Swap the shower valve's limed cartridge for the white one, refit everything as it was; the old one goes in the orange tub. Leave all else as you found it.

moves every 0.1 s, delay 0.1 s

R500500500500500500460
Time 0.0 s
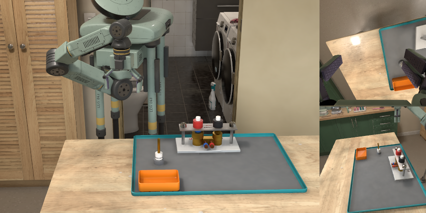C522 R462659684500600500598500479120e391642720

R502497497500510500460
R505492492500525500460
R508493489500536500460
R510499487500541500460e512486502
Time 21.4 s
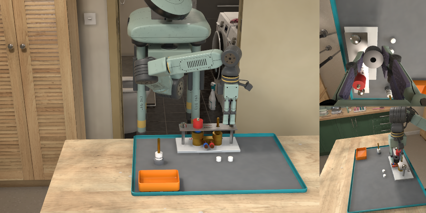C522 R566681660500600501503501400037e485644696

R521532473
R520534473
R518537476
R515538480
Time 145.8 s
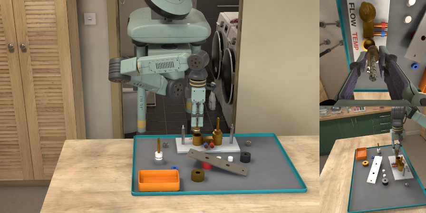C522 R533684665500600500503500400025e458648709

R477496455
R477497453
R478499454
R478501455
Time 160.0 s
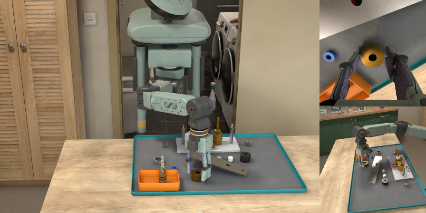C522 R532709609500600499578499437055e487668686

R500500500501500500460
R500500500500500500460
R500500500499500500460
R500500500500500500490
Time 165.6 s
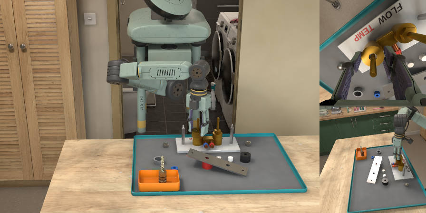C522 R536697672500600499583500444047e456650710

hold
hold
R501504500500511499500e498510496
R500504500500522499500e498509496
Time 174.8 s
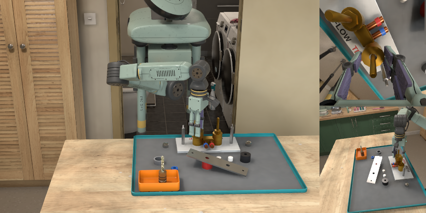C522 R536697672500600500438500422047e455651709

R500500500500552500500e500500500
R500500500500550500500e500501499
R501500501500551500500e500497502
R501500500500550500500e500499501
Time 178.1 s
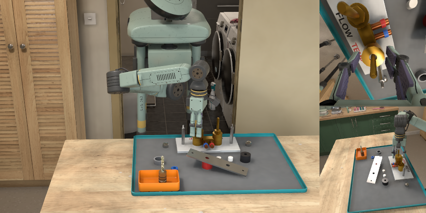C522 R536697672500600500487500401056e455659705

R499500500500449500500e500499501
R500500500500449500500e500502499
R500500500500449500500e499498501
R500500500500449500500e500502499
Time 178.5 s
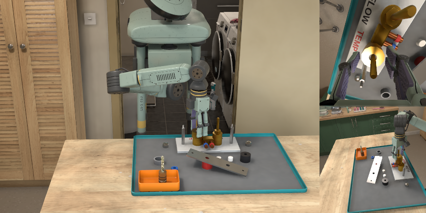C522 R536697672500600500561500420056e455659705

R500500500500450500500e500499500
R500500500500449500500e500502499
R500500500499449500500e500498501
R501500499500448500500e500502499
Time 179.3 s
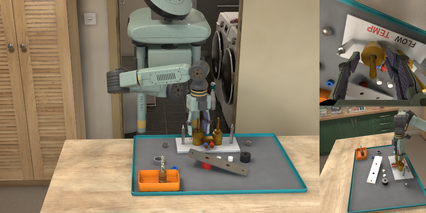C522 R536697672500600500592500539056e455658706

R500501500500500500460
R500500500500500500460
R500500500500500500460
R500500500500500500460
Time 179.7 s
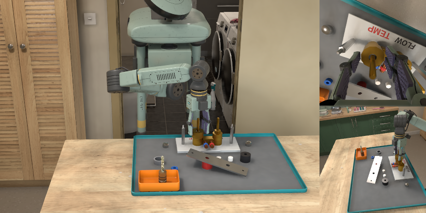C522 R536697672500600500592500540050e455658705

R501500500500500500490
R501500500500500500490
R501500500500500500490
hold
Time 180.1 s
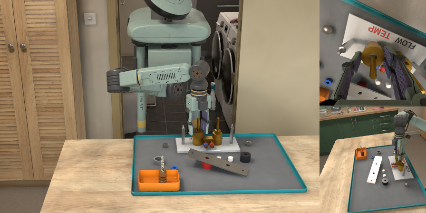C522 R536697672500600500592500540047e455658705

R500500500500504500500
R500500500500522500500
R500500500500541500500
R500500500500549500500
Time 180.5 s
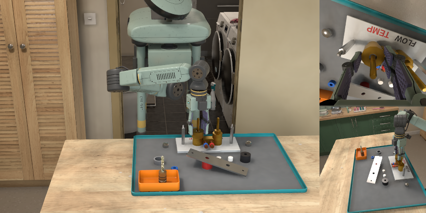C522 R536697672500600500598500518047e455655707

R500500500500551500500e500490506
R500500500500550500500
R500500500500551500500e500498501
R500500500500551500500e500502499
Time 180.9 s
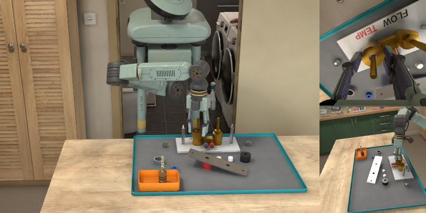C522 R536697672500600500583500444047e455651710

R500500500500551500500e500502499
R500500500500551500500e500503498
R500500500500551500500e500500500
R500500500500551500500e500499501
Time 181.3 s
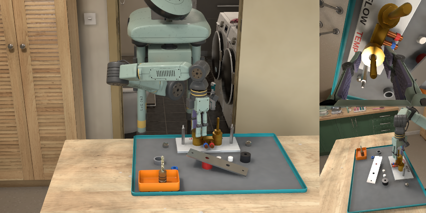C522 R536697672500600500529500404047e455651709

R500500500500551500500e500498501
R500500500500551500500e500502499
R500500501500551500500e500498501
R500500500500552500500e500500500
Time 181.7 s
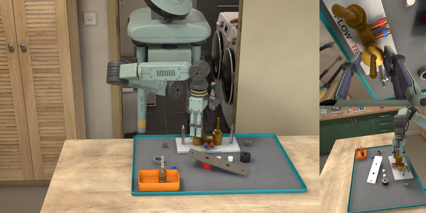C522 R536697672500600500454500411047e455651709

R500500501500551500500e500500500
R500500500500551500500e500501499
R500500501500551500500e500503498
R500500501500551500500e500500500
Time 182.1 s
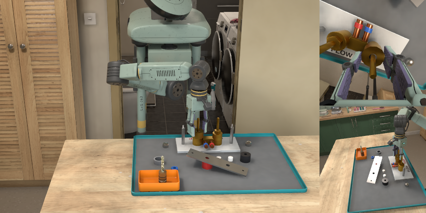C522 R536697672500600500405500469047e455651709

R500500501500551500500e500499501
R500500500500551500500e499498502
R500500500500550500500e500502499
R500500500500551500500e500498501
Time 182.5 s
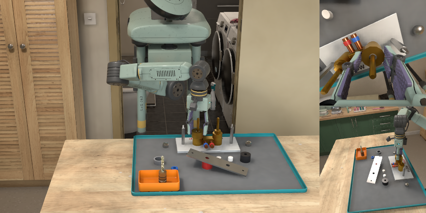C522 R536697672500600500411500545047e455651709

R501500501500547500500e500501499
R501500501500529500500e499506497
hold
hold
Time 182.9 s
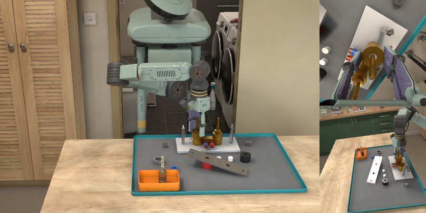C522 R536697672500600500455500589047e455652709

hold
R500500501500500499510
R501500501500500499509
hold
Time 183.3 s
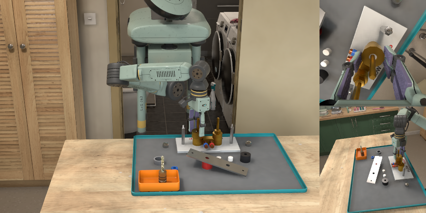C522 R536697672500600500457500590048e455652709

R500500500
hold
hold
R500500500500488500500
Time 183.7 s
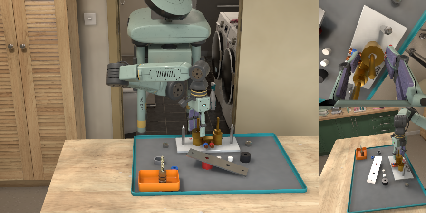C522 R536697672500600500456500590056e455652709

R500500500500468500500
R500500500500454500500
R500500500500450501500
R500500500500450501500e501507496
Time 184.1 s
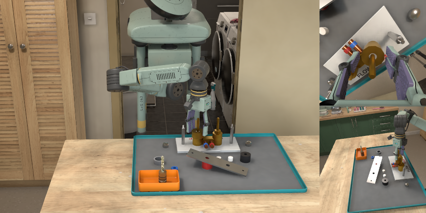C522 R536697672500600500417500556056e455657706

R500500500500449500500e500504498
R500500500500449500500e499499501
R500501500500450500500e500500500
R500500500500450500500e499499501
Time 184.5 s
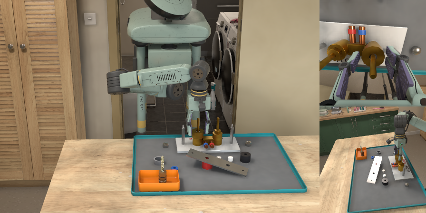C522 R536698672500600500404500473056e456660705

R500500500500449500500e500502499
R500500500500449500500e499499501
R500500500500450500500e499502500
R499500500500449500500e499499501
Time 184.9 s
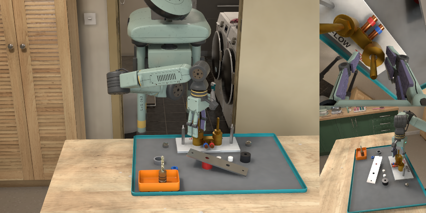C522 R536697672500600500442500419056e456660705

R500500500500449500500e499497502
R500500500500448500500e499497502
R500500500500449500500e499500501
R500500500500449500500e499500500
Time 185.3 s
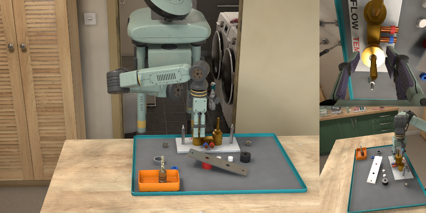C522 R536698672500600500516500401056e455659705

R500500500500449500500e499501500
R500500500500450500500e500500500
R500500499500449500500e500500500
R500499499500449500500e500500500
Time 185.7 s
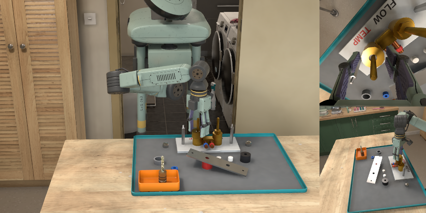C522 R536697672500600500586500449056e455659705

R500500500500449500500e500500500
R500500500500450500500e500500500
R500500500500450500500e499501500
R500500500500460500500e500495502
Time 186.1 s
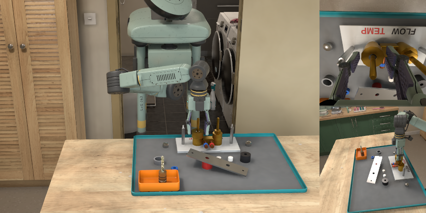C522 R536697672500600500597500524056e455659705

R500500500500482500500
R500500500
R500500500500500500500
R500500500500500500460
R500500500500500500460
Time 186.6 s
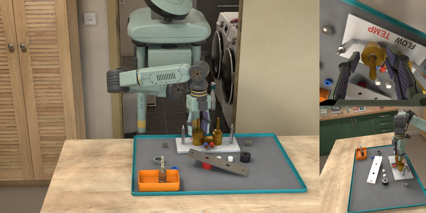C522 R536697672500600500592500540056e455658706

R500500500500500500460
R500500500500500500460
R501500500500500500490
R501500500500500500490
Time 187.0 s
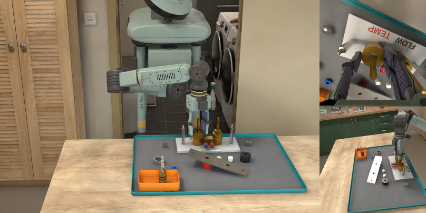C522 R536697672500600500592500540048e455658706

R501500500500500500490
hold
R500500500500512500500
R500500500500532500500
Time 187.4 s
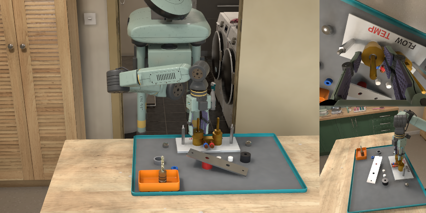C522 R536697672500600500593500537047e455657706

R500500500500546500500
R500500500500551500500
R500500500500551500500e500490506
R500500500500551500500e500503499
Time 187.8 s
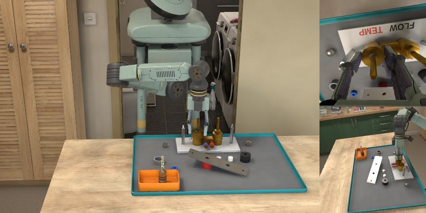C522 R536697672500600500598500480047e455651709

R500500500500551500500e500500500
R500500500500552500500e500500500
R500500500500551500500e500500500
R500500500500551500500e500502499
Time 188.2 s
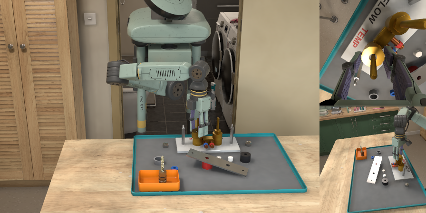C522 R536697672500600500556500417047e455651709

R500500500500551500500e501497501
R500500500500551500500e500499500
R500500500500552500500e500501499
R500500500500551500500e500501500
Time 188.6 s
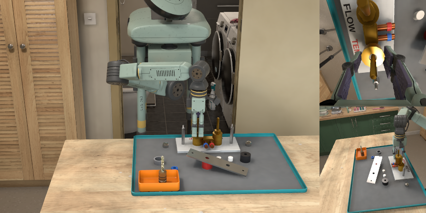C522 R536698672500600500482500402047e455651709

R500500501500552500500e501503498
R500500500500551500500e500499501
R500500501500550500500e500499500
R500500501500551500500e499499501
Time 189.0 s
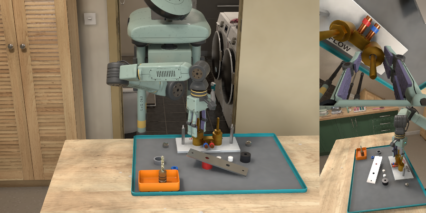C522 R536698672500600500412500452047e455651709

R500500501500550500500e500502499
R500500501500551500500e500498501
R500500501500551499500e500500500
R500500501500550499500e500502499
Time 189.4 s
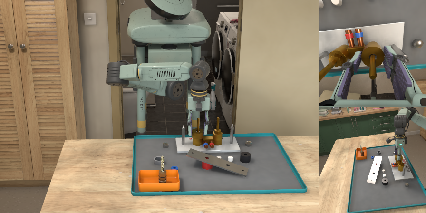C522 R536698672500600500402500518047e455651709

R500500501500551499500e500501500
R501500501500552499500e500499501
R501500501500539499500e500504498
R500500501500518499500
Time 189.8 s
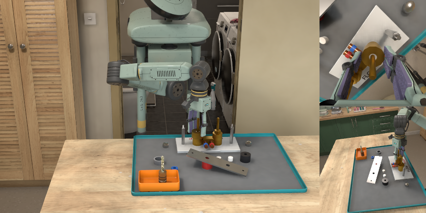C522 R536698672499600500442500582047e456651709

hold
hold
R501500501500500499510
R501500501500500499509
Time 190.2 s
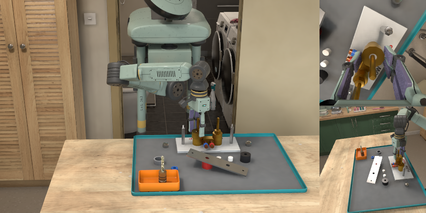C522 R536698672500600500457500590047e455652709

hold
R500500500500499500500
R500500499500496500500
R500500500500478500500
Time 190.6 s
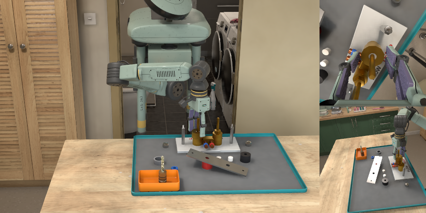C522 R536698672500600500456500590056e455652709

R500500500500459500500
R500501500500451500500e500524488
R500501500500450500500e500514493
R500500501500450500500e500504498
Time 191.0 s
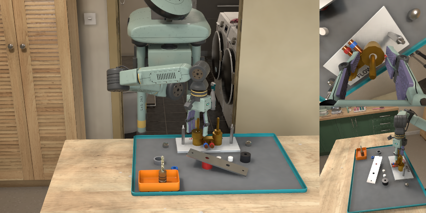C522 R536698672500600500417500556056e455659705

R500499501499449500500e500499501
R500500500500450500500e500501500
R500500500500449500500e500500500
R500500500500448500500e500501499
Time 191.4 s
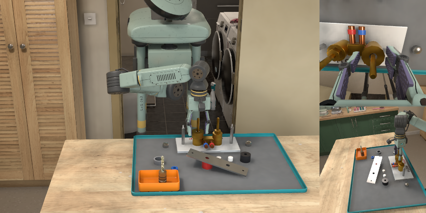C522 R536698672500600500404500473056e455660705

R499500500500450500500e500498501
R500500500500449500500e500501500
R500500500500449500500e500500500
R500500500500450500500e499501500
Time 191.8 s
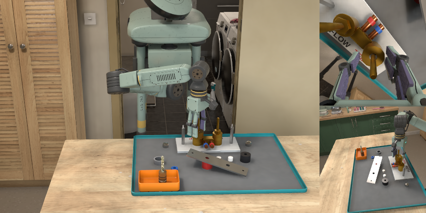C522 R536698672500600500451500413056e455660705

R500500500500450500500e499499501
R500500499500450500500e500500500
R500500499500449500500e500500500
R500500500500448500500e500502499
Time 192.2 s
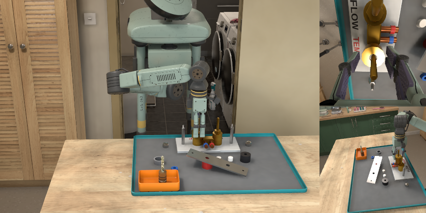C522 R536698672500600500515500401056e455660705

R500500500500448500500e499499501
R500500500500450500500e500500500
R500500500499450500500e500500500
R500500500500449500500e499501500
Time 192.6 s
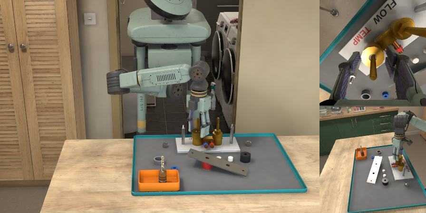C522 R536698672500600500581500441056e455660705

R500500500500450500500e500498501
R500500499500450500500e500500500
R500500500500453500500e500502499
R500500500500470500500
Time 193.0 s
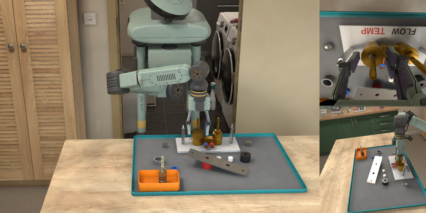C522 R536698672500600500597500523056e455660705

R500500500500490500500
hold
R500500500500500500460
R500500500500500500460
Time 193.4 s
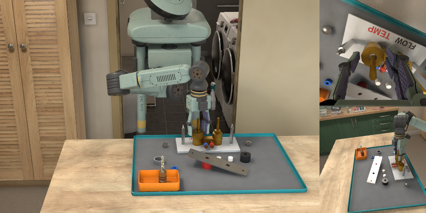C522 R536698672500600500592500540056e455661704

R500500500500500500460
R500500500500500500460
R501500500500500500490
R501500500500500500490
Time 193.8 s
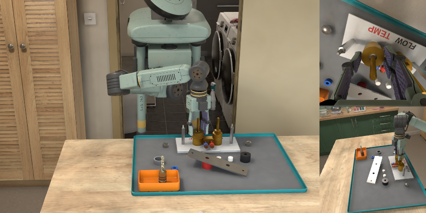C522 R536698672500600500592500540047e455661704

R501500500500500500490
hold
R500500500500504500500
R500500500500523500500e499488506
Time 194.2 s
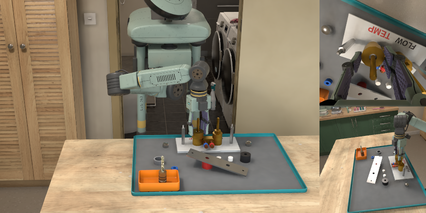C522 R536698672500600500592500540047e455661704

R500500500500543500500
R500500500500551500500
R500500500500554500500
R500500499500555500500e500489506
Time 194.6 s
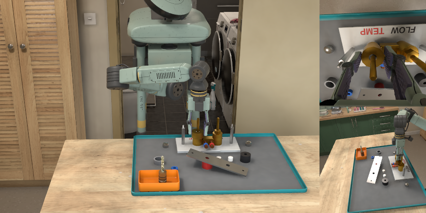C522 R536698672500600500598500480048e455652709

R500500500500556500500e500500500
R500500500500556500500e500499501
R500500501500556500500e500501500
R500500500500557500500e500496503
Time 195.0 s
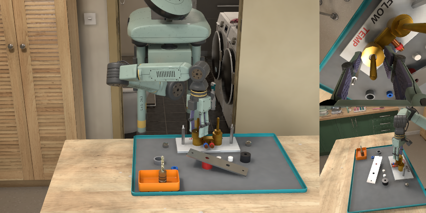C522 R536698672500600500562500421048e455652709

R501500501500556500500e499498502
R500500500500556500500e500498501
R500500500500556500500e499500500
R500501501500556500500e499501500
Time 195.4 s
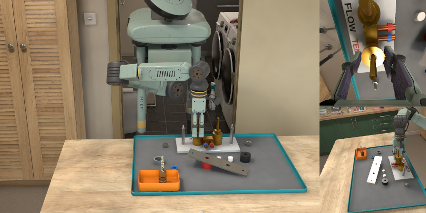C522 R536698672500600500484500401048e455651709

R500501500500556500500e499499501
R500501501501556500500e500502499
R500500501500557500500e500500500
R500500501500555500500e499500501
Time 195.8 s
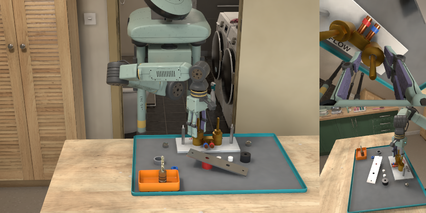C522 R536698672500600500417500444048e455652709

R500500500500556500500e501495502
R501501501501555500500e501497501
R501501500500557500500e501500499
R501500501500556500500e501499500
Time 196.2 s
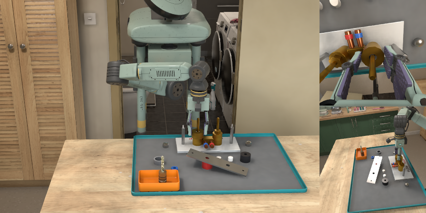C522 R536698672500600500405500530048e455651709

R501500500500555500500e500502499
R501500501501544499500e501501499
R501500500501532499514
R501500501500518500500
